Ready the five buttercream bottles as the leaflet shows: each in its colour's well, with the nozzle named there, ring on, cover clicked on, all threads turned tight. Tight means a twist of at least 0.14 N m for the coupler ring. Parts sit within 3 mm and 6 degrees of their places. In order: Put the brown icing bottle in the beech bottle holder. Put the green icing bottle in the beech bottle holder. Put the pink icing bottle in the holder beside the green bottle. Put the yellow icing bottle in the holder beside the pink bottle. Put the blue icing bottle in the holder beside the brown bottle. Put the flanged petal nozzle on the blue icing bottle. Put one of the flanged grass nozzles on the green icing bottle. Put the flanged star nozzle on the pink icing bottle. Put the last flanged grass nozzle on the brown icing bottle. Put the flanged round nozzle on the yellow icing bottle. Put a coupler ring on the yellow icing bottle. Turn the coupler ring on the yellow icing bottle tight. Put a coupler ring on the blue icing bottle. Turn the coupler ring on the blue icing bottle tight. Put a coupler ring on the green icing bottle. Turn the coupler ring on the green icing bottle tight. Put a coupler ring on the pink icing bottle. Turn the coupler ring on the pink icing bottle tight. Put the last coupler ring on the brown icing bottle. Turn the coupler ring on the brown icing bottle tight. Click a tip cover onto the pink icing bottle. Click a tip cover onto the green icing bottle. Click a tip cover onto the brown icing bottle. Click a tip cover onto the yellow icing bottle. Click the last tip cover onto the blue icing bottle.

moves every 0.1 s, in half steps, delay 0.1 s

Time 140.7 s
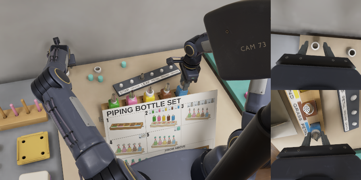C551 R564711430501600500505500600034e598596387 L423728468486586548596500528052e445644369

R501498498500618500500
R501498498500618500500
R499500497500616500500
R499500497500614500500
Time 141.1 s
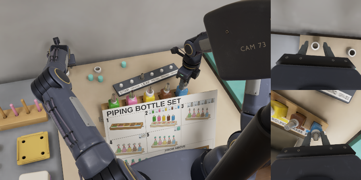C551 R564711430501600500578500563034e591594385 L423728468486586548596500528052e445644369

R501498498500616500500
R501498498499618502500
R500498496499618502500
R500498496500616500500
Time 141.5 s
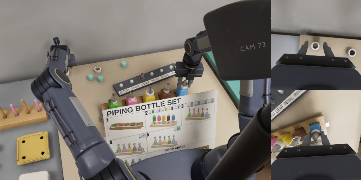C551 R564711430500600499596500474034e583592383 L423728468486586548596500528052e445644369

R499500497500618500500
R501500498500616500500
R501500498500614500500
R501500498500614500500
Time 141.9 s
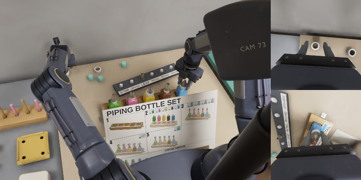C551 R564711430500600499546500411034e574592381 L423728468486586548596500528052e445644369

R499500497500616500500
R499500497500618500500
R501500498500616500500
R501500498500616500500
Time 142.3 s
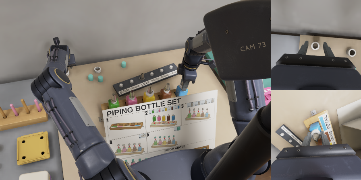C551 R564711430499600500474500403034e564593379 L423728468486586548596500528052e445644369

R501500498500614500500
R501500498501610498510
R501498498500568500500
R501498498500528500500
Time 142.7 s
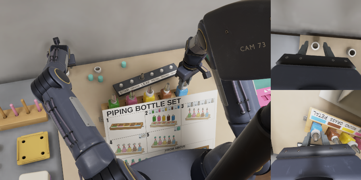C551 R564711430500600501418500443034e555596376 L423728468486586548596500528052e445644369

hold
hold
R501500498500500500500
R501500498500492500500
R501500498500454500500
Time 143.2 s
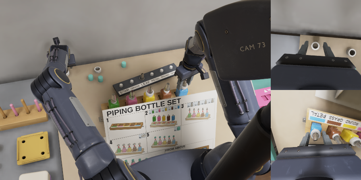C551 R564712430500600500418500443044e555596376 L423728468486586548596500528052e445644369

R501498498500412500500
R504498497500388500500
R503498499500382500500
R501498498500382500500
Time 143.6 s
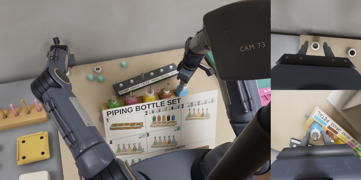C551 R564712430500600500475500403044e564593378 L423728468486586548596500528052e445644369

R501498498500384500500
R501498498500384500500
R501500498500384500500
R501498498499384502500
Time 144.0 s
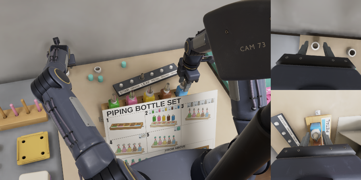C551 R564711430500600500554500416044e574592381 L423728468486586548596500528052e445644369

R502498496499384502500
R501498498500384500500
R501500498500382500500
R501498498500386500500
